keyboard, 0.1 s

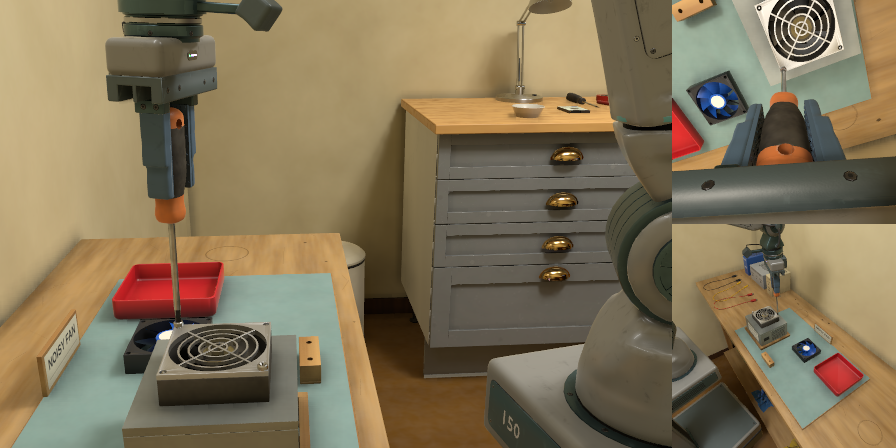R -145 138 562, -3 100 0, -21 0 -98, 32. Camera 408, 0 30 95, 100 0 0

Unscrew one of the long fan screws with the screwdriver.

> w1 q12 x10
